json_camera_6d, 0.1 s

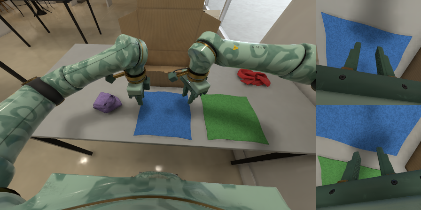R 131 -33 465, 0 55 83, -41 -76 50, 34. L -73 -26 461, 0 56 83, 7 -83 56, 31. Base. Head 3 56. Camera 473, 0 -56 -83
{"right": {"position": [0.131, -0.033, 0.465], "rotation": [-0.914, 0.337, -0.224, -0.405, -0.762, 0.505], "gripper": 0.034}, "left": {"position": [-0.073, -0.026, 0.461], "rotation": [-0.998, -0.053, 0.038, 0.065, -0.828, 0.556], "gripper": 0.031}, "base": [0.000, 0.000, 0.000], "head": [0.052, 0.980]}

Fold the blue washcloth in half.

{"right": {"position": [0.134, -0.014, 0.476], "rotation": [-0.966, 0.214, -0.142, -0.257, -0.805, 0.534], "gripper": 0.034}, "left": {"position": [-0.071, -0.013, 0.476], "rotation": [-0.998, -0.052, 0.038, 0.065, -0.829, 0.556], "gripper": 0.031}, "base": [0.000, 0.000, 0.000], "head": [0.052, 0.979]}
